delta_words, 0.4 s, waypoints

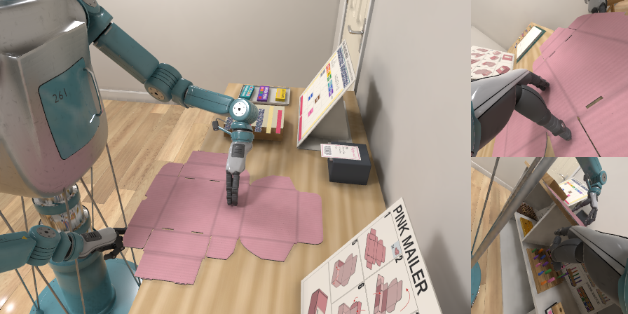R -318 778 683, 21 96 18, 75 -27 61, 0, tips 26 83 87, 26 131 110, 5 30 89. L 1 673 845, 0 100 -2, 12 2 99, 96, tips 15 12 123, 21 -106 124, 5 -106 125. Base. Camera 1489, 0 56 83, 100 -1 0

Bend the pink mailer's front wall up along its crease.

R right 22 up 56 away 7 tipaway 0t500500500i501511488m500499490 L left 1 down 5 away 1 tipaway 1t500500500i500500500m499499501 B500500500
